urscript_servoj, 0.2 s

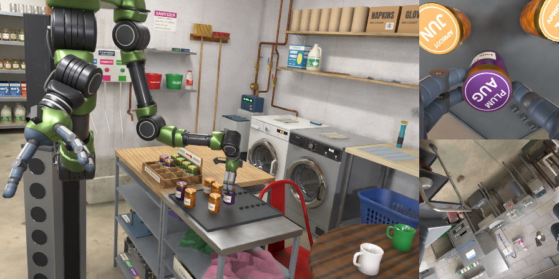R joints 59 12 135 -36 -111 -66, 288 -676 1304, 43 -70 -57, 88 19 43, 126, tips 0 -75 146, 12 74 147, -12 74 147. L joints -4 10 84 -40 -91 -95, 537 257 955, 0 0 -100, 12 99 0, 41, tips 0 29 145, 12 -29 146, -12 -29 146. Torso joints 814. Base. Camera 651 -1230 1549, -14 96 -25, 98 17 8
servoj([1.0293, 0.2037, 2.3584, -0.6215, -1.9329, -1.1522]) # right
rq_move(0) # right
set_thumb([0.000, -0.075, 0.146]) # right
set_index([0.012, 0.074, 0.147]) # right
set_middle([-0.012, 0.074, 0.147]) # right
servoj([-0.0731, 0.1724, 1.4670, -0.6962, -1.5851, -1.6503]) # left
rq_move(172) # left
set_thumb([0.000, 0.029, 0.145]) # left
set_index([0.012, -0.029, 0.146]) # left
set_middle([-0.012, -0.029, 0.146]) # left
set_torso([0.814])
set_base([0.000, 0.000, 0.0000])

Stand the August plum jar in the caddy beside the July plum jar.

servoj([1.0302, 0.2031, 2.3592, -0.6207, -1.9327, -1.1526]) # right
servoj([-0.0502, 0.1435, 1.6766, -0.7027, -1.7098, -1.7846]) # left
rq_move(202) # left
set_thumb([0.000, 0.014, 0.141]) # left
set_index([0.012, -0.016, 0.144]) # left
set_middle([-0.012, -0.017, 0.143]) # left
set_base([0.000, 0.000, -0.0002])
